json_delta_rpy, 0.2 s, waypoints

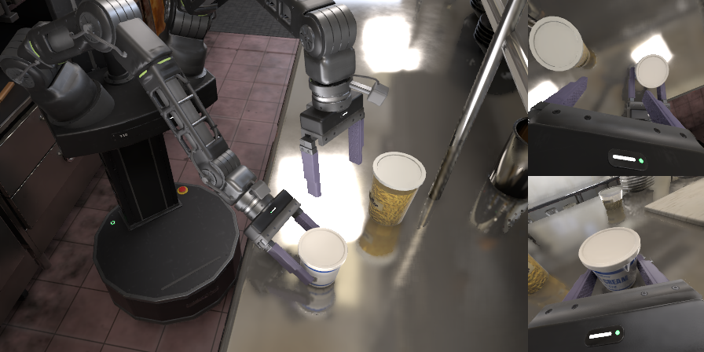R 765 88 40, 85 30 -43, 33 -94 0, 76. L 697 170 178, 20 3 -98, 17 -98 1, 110. Camera 1074 -244 728, -58 39 -72, 56 83 -1

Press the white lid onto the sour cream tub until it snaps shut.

{"right": {"position": {"x": 40.6, "y": -9.7, "z": 2.3}, "rotation": {"roll": 0.2, "pitch": -0.5, "yaw": -0.5}, "grip": 0.68}, "left": {"position": {"x": -0.3, "y": 7.3, "z": 3.0}, "rotation": {"roll": 0.1, "pitch": 0.0, "yaw": 0.0}}}
